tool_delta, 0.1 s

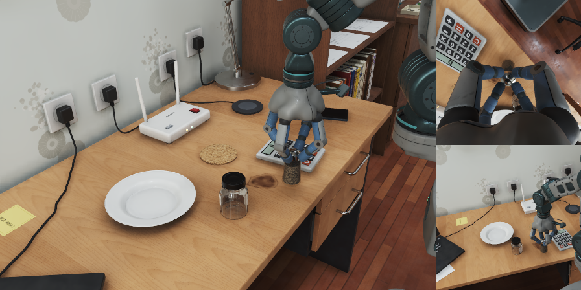R 148 479 770, 0 100 0, -59 0 -81, 28, tips 0 -24 154, 23 0 155, 0 23 155, -24 0 155. Camera 588, -2 51 86, 100 3 0

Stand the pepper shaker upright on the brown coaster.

R498499497500500500485t500507497i483500491m500484492r517500492
